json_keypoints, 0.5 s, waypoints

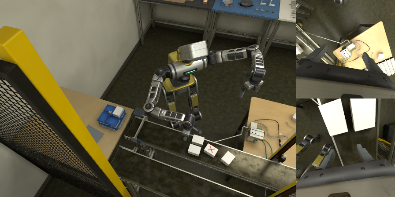R 496 -206 75, -1 0 -100, 73 -69 -1, 69. L 449 280 257, 0 0 -100, 0 100 0, 110. Base. Camera 1084 -603 1456, -58 15 -80, 34 94 -8
{"right": {"points": [497.7, -206.4, 195.3, 464.0, -175.5, 75.7, 528.6, -236.7, 74.8]}, "left": {"points": [448.8, 279.5, 376.7, 449.2, 344.7, 256.8, 449.2, 214.7, 256.6]}, "base": [0.0, 0.0, 0.000]}

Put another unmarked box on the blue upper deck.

{"right": {"points": [557.2, -146.0, 190.5, 524.4, -115.0, 70.7, 589.2, -176.1, 70.3]}, "left": {"points": [448.9, 279.8, 376.6, 449.2, 344.8, 256.7, 449.2, 214.8, 256.6]}, "base": [0.0, 0.1, 0.000]}
